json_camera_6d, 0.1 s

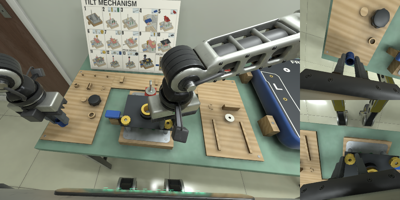R 53 69 393, 0 58 82, -97 18 -13, 29. L -296 65 433, 0 57 82, 100 0 -1, 25. Base. Head 2 55. Camera 465, 0 -57 -82
{"right": {"position": [0.053, 0.069, 0.393], "rotation": [0.225, 0.796, -0.561, -0.974, 0.183, -0.131], "gripper": 0.029}, "left": {"position": [-0.296, 0.065, 0.433], "rotation": [0.002, -0.820, 0.572, 1.000, -0.001, -0.005], "gripper": 0.025}, "base": [0.000, 0.000, 0.000], "head": [0.028, 0.960]}

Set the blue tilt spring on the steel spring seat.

{"right": {"position": [0.054, 0.068, 0.394], "rotation": [-0.267, 0.788, -0.555, -0.964, -0.220, 0.151], "gripper": 0.001}, "left": {"position": [-0.296, 0.065, 0.433], "rotation": [0.002, -0.821, 0.571, 1.000, -0.001, -0.005], "gripper": 0.000}, "base": [0.000, 0.000, 0.000], "head": [0.030, 0.958]}
